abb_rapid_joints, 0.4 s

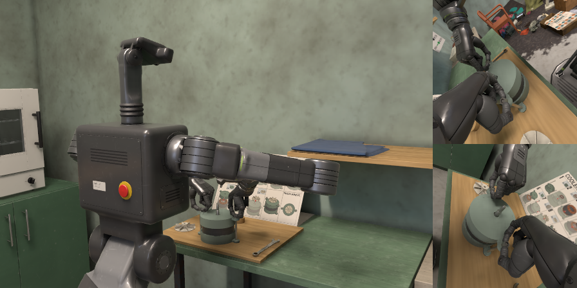R joints 73 48 -89 118 60 -50 23, 406 -83 104, 0 0 -100, 60 80 0, 1, tips 17 35 106, 21 57 108, 6 44 64, -10 41 57, -22 41 52. L joints 63 40 -71 102 92 -66 -41, 404 74 103, 0 0 -100, 8 100 0, 2, tips 19 -34 106, 19 -57 107, 7 -45 63, -10 -42 56, -22 -42 51. Torso joints 322. Base. Camera -832 -853 595, 82 56 -15, 56 -83 -2
T_ROB_R: MoveAbsJ [73.5,48.1,-89.1,118.4,59.8,-50.0,23.4], vmax, fine, tool0;
T_ROB_R: g_MoveTo 0.8;
T_ROB_R: Set_thumb [16.7,34.7,106.2];
T_ROB_R: Set_index [20.6,56.9,108.0];
T_ROB_R: Set_middle [6.3,44.1,64.0];
T_ROB_R: Set_ring [-9.8,41.2,56.9];
T_ROB_R: Set_little [-21.6,41.2,51.8];
T_ROB_L: MoveAbsJ [62.5,40.4,-70.6,102.5,92.3,-65.5,-41.4], vmax, fine, tool0;
T_ROB_L: g_MoveTo 2.2;
T_ROB_L: Set_thumb [18.8,-33.8,105.9];
T_ROB_L: Set_index [18.5,-57.1,107.0];
T_ROB_L: Set_middle [6.6,-45.0,62.6];
T_ROB_L: Set_ring [-10.0,-42.0,56.1];
T_ROB_L: Set_little [-21.9,-41.9,51.1];
Set_torso [322.2];
Set_base [0.0,0.0,0.0];

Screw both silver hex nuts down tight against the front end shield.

T_ROB_R: MoveAbsJ [66.3,41.2,-83.9,125.7,33.6,-79.2,71.5], vmax, fine, tool0;
T_ROB_R: g_MoveTo 0.0;
T_ROB_R: Set_thumb [19.7,44.6,100.2];
T_ROB_R: Set_index [20.8,46.7,102.3];
T_ROB_R: Set_middle [6.3,44.9,62.8];
T_ROB_R: Set_ring [-10.2,43.6,55.5];
T_ROB_R: Set_little [-21.4,41.9,50.4];
T_ROB_L: MoveAbsJ [66.6,29.1,-71.6,85.7,104.8,-87.6,-80.4], vmax, fine, tool0;
T_ROB_L: g_MoveTo 0.0;
T_ROB_L: Set_thumb [18.2,-42.9,101.3];
T_ROB_L: Set_index [20.2,-47.9,102.1];
T_ROB_L: Set_middle [6.6,-45.1,62.1];
T_ROB_L: Set_ring [-10.1,-42.6,56.0];
T_ROB_L: Set_little [-21.6,-42.1,50.9];
Set_base [0.0,0.1,0.0];
